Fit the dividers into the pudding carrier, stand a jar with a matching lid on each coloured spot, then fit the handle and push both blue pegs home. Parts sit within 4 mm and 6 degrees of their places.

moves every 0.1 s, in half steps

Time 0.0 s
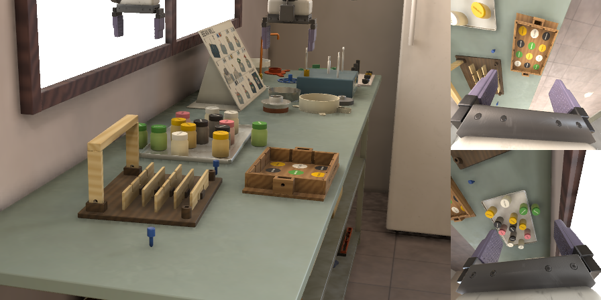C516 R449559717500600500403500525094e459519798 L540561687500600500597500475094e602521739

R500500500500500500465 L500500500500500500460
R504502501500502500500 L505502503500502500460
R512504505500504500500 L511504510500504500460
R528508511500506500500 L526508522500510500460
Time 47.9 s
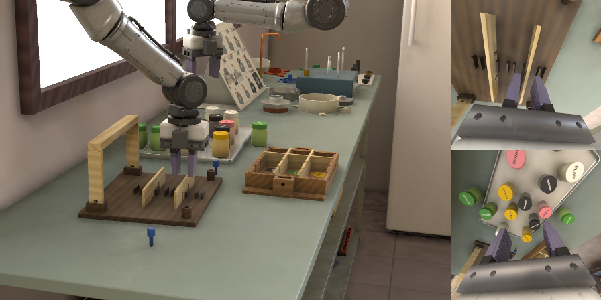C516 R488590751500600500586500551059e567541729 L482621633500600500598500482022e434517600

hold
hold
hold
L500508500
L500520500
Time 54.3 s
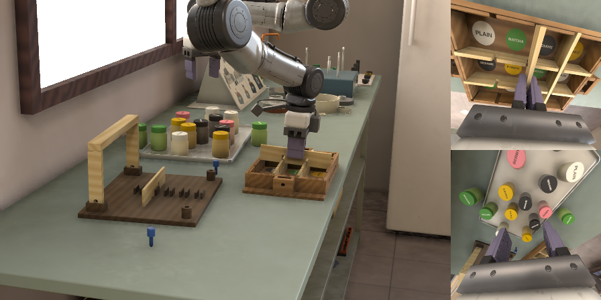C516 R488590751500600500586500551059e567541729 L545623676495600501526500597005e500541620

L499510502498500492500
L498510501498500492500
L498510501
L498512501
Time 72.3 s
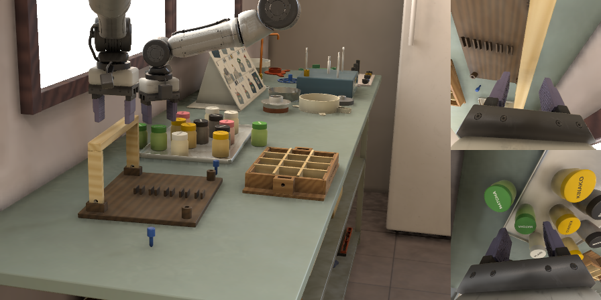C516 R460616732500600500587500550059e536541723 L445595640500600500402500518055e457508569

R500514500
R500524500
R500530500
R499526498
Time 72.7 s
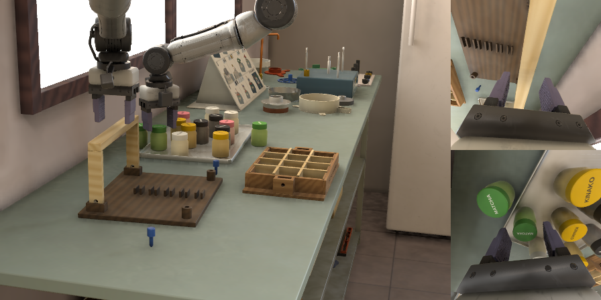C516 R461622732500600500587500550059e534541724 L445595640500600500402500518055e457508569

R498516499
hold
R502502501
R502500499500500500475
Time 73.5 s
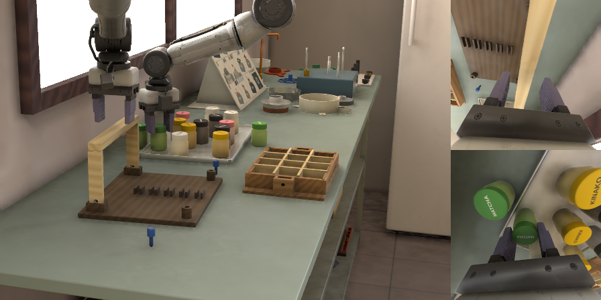C516 R461623732500600500587500550040e533541724 L445595640500600500402500518055e457508569

hold
hold
R500492500
R500478500500500500490
R500458500
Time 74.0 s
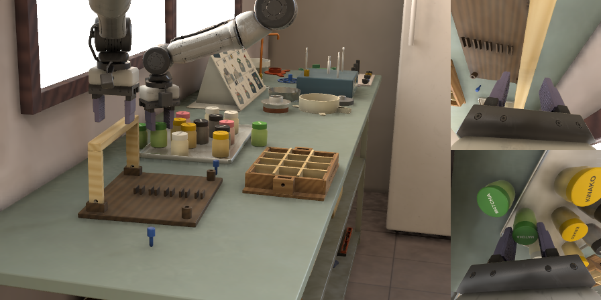C516 R461620732500600500587500550040e534541724 L445595640500600500402500518055e457508569

R498440501
R498430501
R503428497e523502494
R515442488
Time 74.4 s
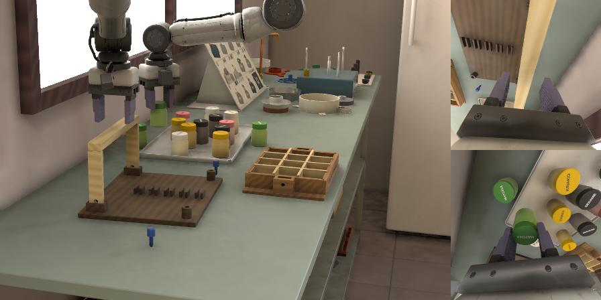C516 R461605732500600500587500550040e539541721 L445595640500600500402500518055e457508569

R530464473
R550486456
R565498441 L500500500
R575504433
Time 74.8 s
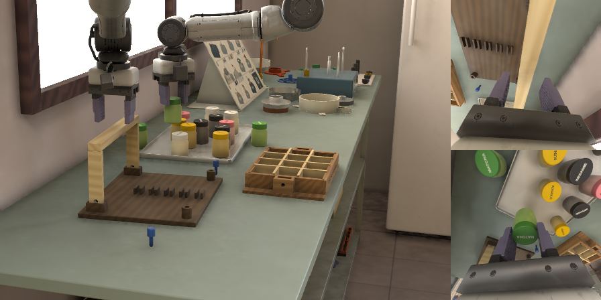C516 R473602722500600501587500550040e550541715 L445595640500600500402500518055e457508569

R579506430
R579506430
R579504430
R579504430e572474468
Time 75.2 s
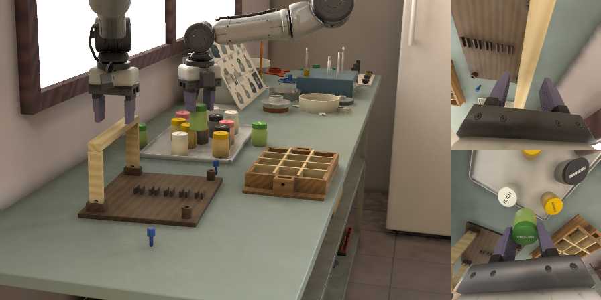C516 R490603707500600501587500550040e567536706 L445595640500600500402500518055e457508569

R579504430e569472471
R579504432e567468470
R579504430e563466471
R579504430
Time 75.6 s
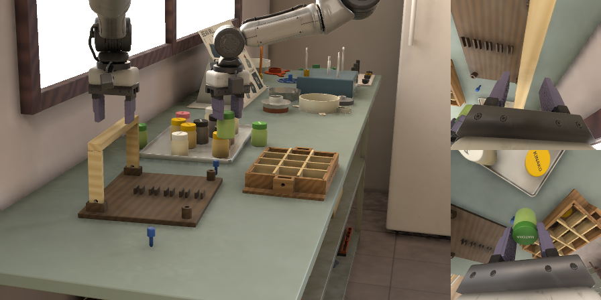C516 R507604692500600501587500550040e581530700 L445595640500600500402500518055e457508569

R579504430
R579504430
R579504430
R577504432
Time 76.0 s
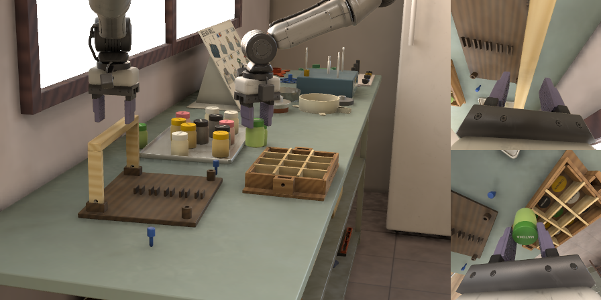C516 R524605677500600501587500550040e593521694 L445595640500600500402500518055e457508569

R579504430e541464483
R579504430e538466486
R579504432e531466484
R575504433e526466481
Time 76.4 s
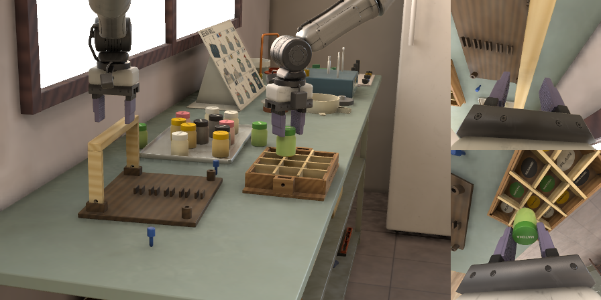C516 R541606662500600501586500550040e601513690 L445595640500600500402500518055e457508569

R570504436e520470482
R558508447e511480487
R544514462
R522518480
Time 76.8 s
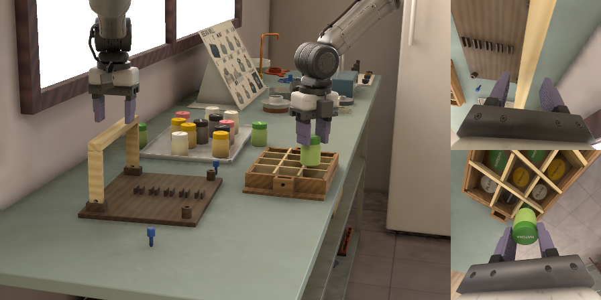C516 R552608652500600501587500550040e603509687 L445595640500600500402500518055e457508569

R507520494
R500514500
hold
hold
R501506498
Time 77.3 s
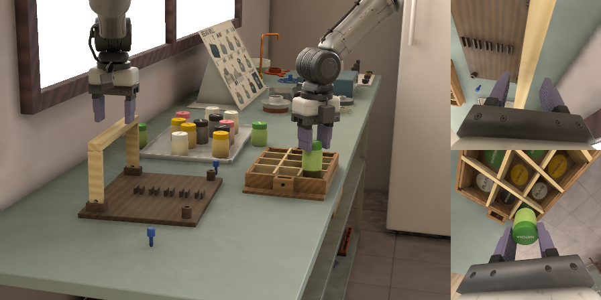C516 R553611651500600500587500550040e602510687 L445595640500600500402500518055e457508569

R501516498
R501530498
R499538498
R500536500
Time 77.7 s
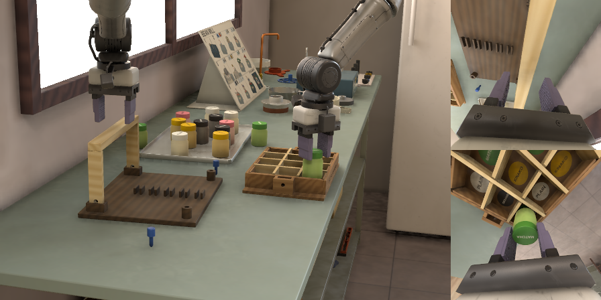C516 R553617651500600501587500550040e598513687 L445595640500600500402500518055e457508569

R501528502
R501520502
R500514500
hold
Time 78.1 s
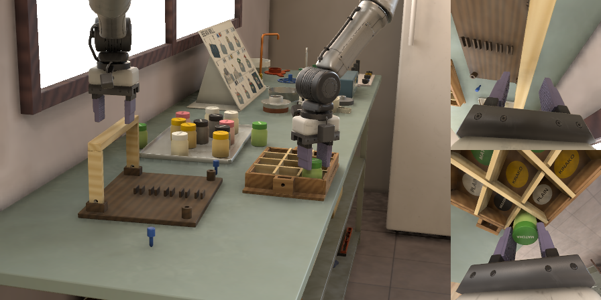C516 R553621651500600501587500550040e595516688 L445595640500600500402500518055e457508569

hold
R500500500
hold
R500500500500502500510
hold
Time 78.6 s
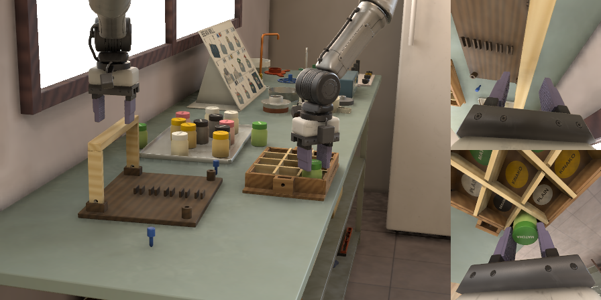C516 R553622651500600500587500550040e595516688 L445595640500600500402500518055e457508569

hold
hold
hold
hold
R500498500
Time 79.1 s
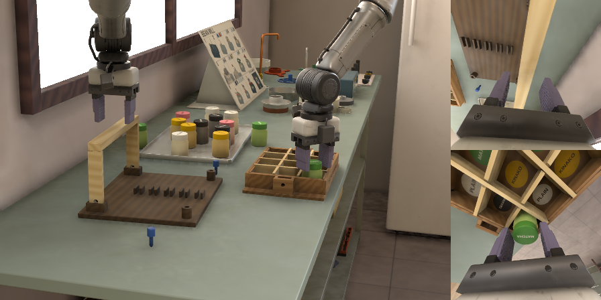C516 R553622651500600500587500549050e595516688 L445595640500600500402500518055e457508569

R500490500
R499480502500500500510
R490472515
R480470534500504500500
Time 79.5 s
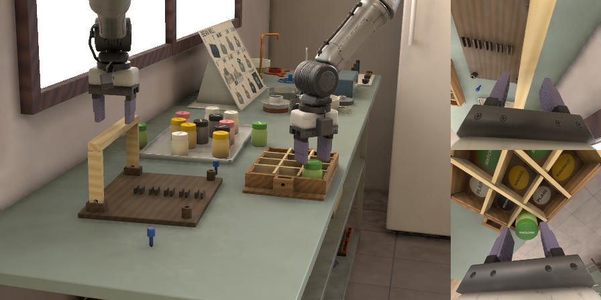C516 R552618652500600500587500549050e597514688 L445595640500600500402500518055e457508569

R468478558500506500500e519502524
R456490578500508500500e511514532
R447496589500510500500e503522534
R445498591500512500500e497524534
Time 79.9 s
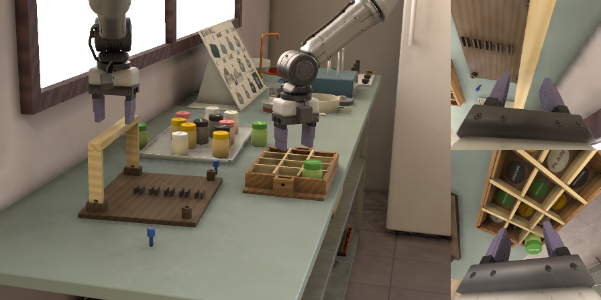C516 R542615670500600500590500543060e600516693 L445595640500600500402500518055e457508569

R448496592500512500500e493524535
R446496595500510500500e489526536
R446496595500510500500e485530537
R446496593500510500500e481530536
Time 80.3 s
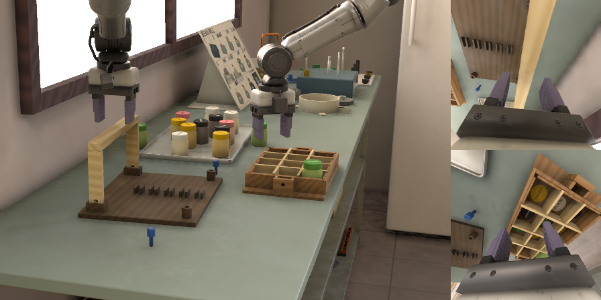C516 R530614690500600500593500536060e598522701 L445595640500600500402500518055e457508569

R445496591502510499500e476530535 L500500500
R446498593502512499500e472530536
R446498593501512502500e471532539
R446496593501510502500e467530540
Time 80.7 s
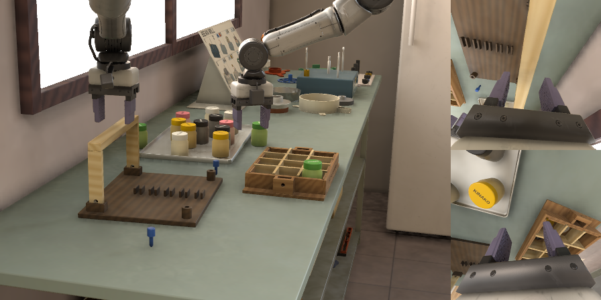C516 R518613710500600500596500528060e592528709 L445595640500600500402500518055e457508569

R446494593500510500500e463530541
R447496590500510500500e459530542
R449496590500510500500
R454498583500510500500
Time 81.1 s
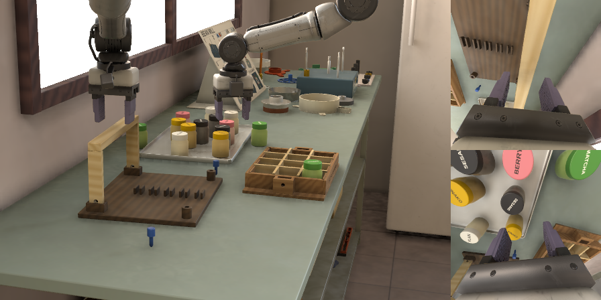C516 R507612729500600500598500521060e583535718 L445595640500600500402500518055e457508569

R462504566500508500500
R473512546500506500500
R485518523
R496522507
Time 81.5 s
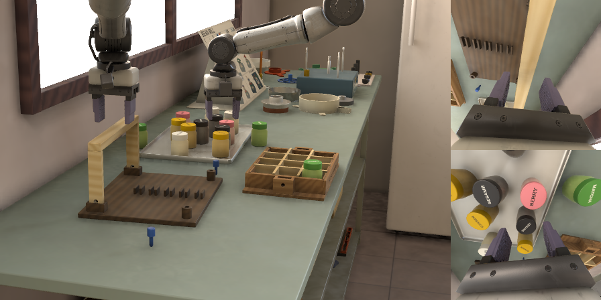C516 R502614737500600500599500517060e577538723 L445595640500600500402500518055e457508569

R500514500
hold
R500500500
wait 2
R500506500
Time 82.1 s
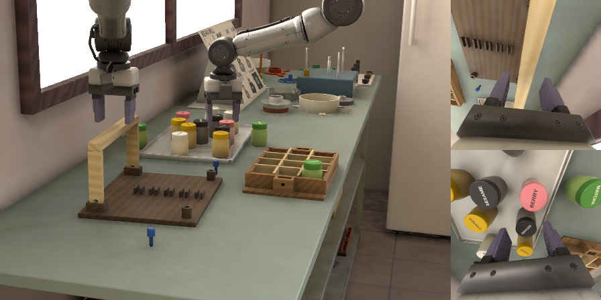C516 R502616737500600500599500517060e576538723 L445595640500600500402500518055e457508569

R500514500
R500522500
R500528500
R498526501
